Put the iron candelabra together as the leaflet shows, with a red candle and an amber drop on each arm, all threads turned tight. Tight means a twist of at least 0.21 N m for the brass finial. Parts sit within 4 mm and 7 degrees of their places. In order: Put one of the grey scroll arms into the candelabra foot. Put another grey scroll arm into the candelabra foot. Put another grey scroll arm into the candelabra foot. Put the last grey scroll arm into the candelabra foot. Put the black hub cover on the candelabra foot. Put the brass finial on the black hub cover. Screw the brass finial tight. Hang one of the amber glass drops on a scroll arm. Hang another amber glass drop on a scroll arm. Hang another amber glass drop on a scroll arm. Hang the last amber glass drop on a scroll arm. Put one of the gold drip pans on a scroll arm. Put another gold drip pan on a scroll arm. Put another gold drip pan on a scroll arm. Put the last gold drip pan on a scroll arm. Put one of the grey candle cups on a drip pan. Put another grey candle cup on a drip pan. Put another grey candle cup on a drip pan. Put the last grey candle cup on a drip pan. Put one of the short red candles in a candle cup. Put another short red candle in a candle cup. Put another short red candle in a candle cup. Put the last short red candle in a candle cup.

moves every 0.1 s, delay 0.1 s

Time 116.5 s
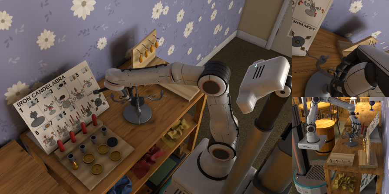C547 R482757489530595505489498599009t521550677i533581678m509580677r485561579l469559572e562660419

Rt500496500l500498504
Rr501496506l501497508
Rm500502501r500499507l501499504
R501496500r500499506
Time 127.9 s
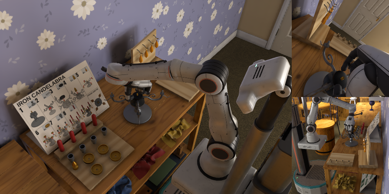C547 R493757491502600503571497571029t524532655i523601657m509564589r485561579l469559572e561661421

Rt498497506m500499508r500497509l501497507
Rm500500508r500498506l500498504
Rm500500508r501496506l501498507
R500497499m500499507r501498505l501499506
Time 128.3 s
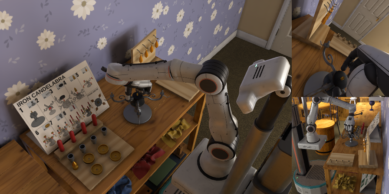C547 R493757491502600503570497571035t522528662i522605664m509563597r486558586l469557578e561661421

R499488498m500499506r500498504
R498478496r500500503
R496475494r500501502l501500501
R495478493r500501502
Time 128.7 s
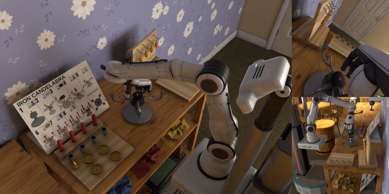C547 R492752490502600503570497571034t522528662i522605664m509562605r486556591l470556584e562661421

R497487495
hold
hold
hold
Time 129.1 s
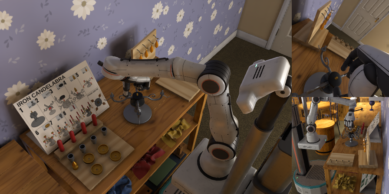C547 R490746488502600503570496571034t522528662i522605664m509562605r486557593l470556584e562661420

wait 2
Rt501499501i500502501
Rt502492507i499511509
Rt503477514i498527514
Rt500467512i500531510
Rt497469506i502523503
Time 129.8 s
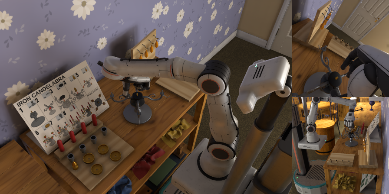C547 R490747488502600503570497571045t523522667i521615671m509562605r486557593l470556584e562661420

Rt500481500
Rt499491498i500507498
Rt499497499
Ri500504499
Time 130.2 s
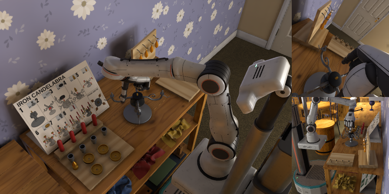C547 R490747488502600503570496571096t523486676i522645678m509562605r486557593l470556584e562661420

hold
hold
R497492495500499501500t500507502i500499501
R491486488500498501500t500513502i500493502
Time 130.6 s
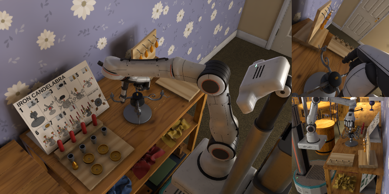C547 R490747488502600503570496571100t521484675i522648676m509562605r486557593l470556584e562661420

R481487474499497500500t500516501i500489502
R471494462499495500500t500512500i500488501
R464499455500493500500t500509500i500494499
R463503452499493500500t500511500i500497498
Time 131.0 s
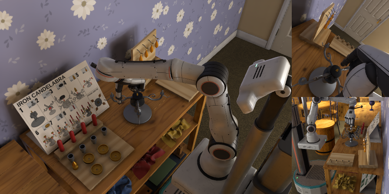C547 R482742477502600502567497574075t522501677i522634680m509562605r486557593l470556584e560661418

R463507451499493500500t500513500i500494499
R463510452499493501500t500510500i500490500
R463511452498493501500t500509500i500489500
R463512452498493501500t500509500i500490500
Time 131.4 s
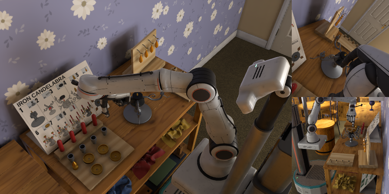C547 R465745456502600503559496581057t521515677i522625678m509562605r486557593l470556584e550665414

R463514452498493501500t500509500i500490500
R463515453498493501500t500508500i500489500
R464516454499493502500t500509500i500488500
R464518453499493502500t500509500i500487500
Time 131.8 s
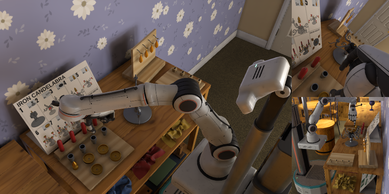C547 R448751435502600502550497586039t521526677i522611678m509562605r486557593l470556584e537672408

R464521453498493501500t500501499i500496499
R465523455498494501500t500507498i500491498m500500497r500501498l500500498
R468525459498494502500t500499500i500499500m499500500r500500501l500500501
R472526465499494502500t500504500i500495500m500500499r499500500l500500499
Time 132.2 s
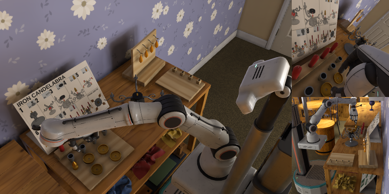C547 R432760415502600501542498591026t521533676i522600677m509562604r486557593l470556584e523685399

R480524476499496501500t501508499i501491499m500500496r499501496l500501497
R489519487t500500501i499500500m500500502r500500501l500500501
R496509496499499502500t500498501m500500503l500499502
Rt499496501i499505501r500500503
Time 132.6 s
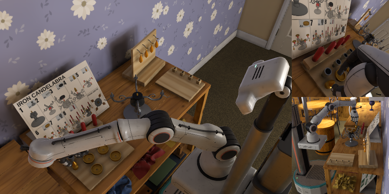C547 R423770404502600501537498593017t522539676i523593677m509562601r486557590l470556582e514697393

hold
R501499501
R501501501l501500500
R502510501
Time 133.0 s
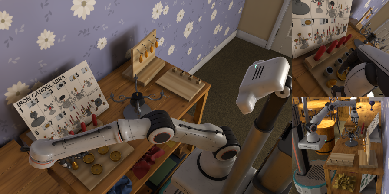C547 R422771403501600500536499593024t521535677i522599678m509561605r486557594l469555585e515696393

R503519501499500500500
R502521500
R502519500500500500500
R502517500
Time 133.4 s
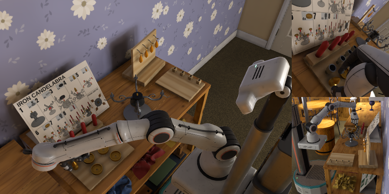C547 R422778404501600499536500593024t521535677i522599678m509561605r486557594l470555585e514697394

R501515500
R501508500
hold
hold
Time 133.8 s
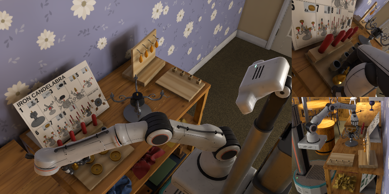C547 R422785404501600500536500593024t521535677i522598678m509561605r486557594l470555585e513699393

Rt500504500i500497500
Rt500506500i500495500
Ri500494500
Rt500505500i500494500
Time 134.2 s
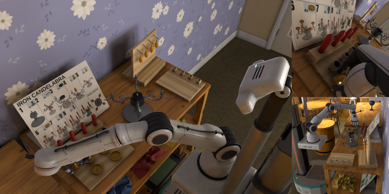C547 R422785404501600500536500593018t521539677i522595678m509561605r486557594l470555585e513698393

Rt500505500i500494500
Ri500494500
Rt500499500i500494500
Rt500502499i500496499
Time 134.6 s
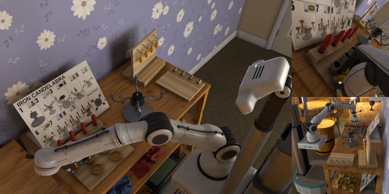C547 R422785404501600500536500593011t521543677i522590679m509562605r486557594l470555585e513698393

Rt501508498i501493498m500500498r500500498l500500498
Rt501514496i501490496m500499495r500500496l501500496
Rt501515496i502489496r500500496
Ri502488497m500500495r500500496l501501496
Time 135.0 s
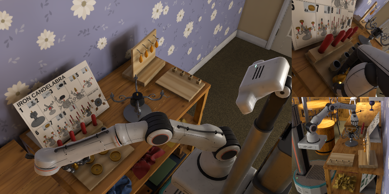C547 R422785403501600500536500593009t521544676i522587678m509561602r486557591l470555582e513698393

Ri502488497m500500495r500500496l501501496
Rm500500496r500501496
Rm500500496r500501496l500501497
R501497501m500500496r500501496l500501497
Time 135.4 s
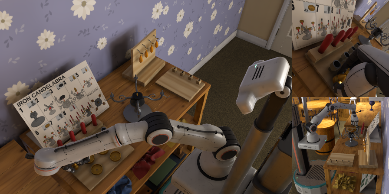C547 R422785403501600500536500593008t521545676i522587678m509561596r486557586l470557577e513698393

R502489501t502513497m500500496r500501496l500501497
R504478503m500501496r499501497l500501497
R511466512500502500500
R519459523500503500500m500502498r499502498l500501498
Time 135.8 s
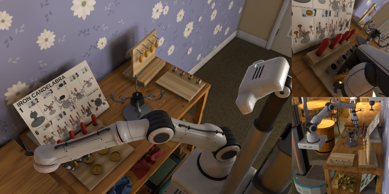C547 R423779405501600500537500593009t521545676i522587678m510562591r486558581l469558573e515697394

R526458532500504500500
R531463537500505500500
R535468541500506499500t503512497m500500499r500502499
R537471543500506499500
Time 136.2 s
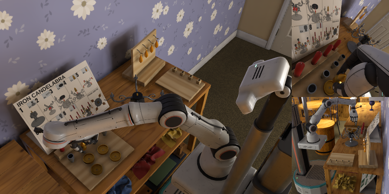C547 R433764417500600499542501591009t521545676i522587678m510564590r486560580l469559572e525682400

R537475544501506499500
R537477546501507499500
R538479546501507499500
R539480547501506498500
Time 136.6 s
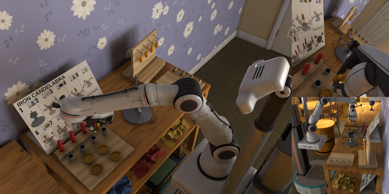C547 R451752438499600499551501586009t522545676i522587678m510564589r486561579l469559572e539671408

R539483547501506498500
R539484548501507499500
R540486547501507499500
R540488548501507499500
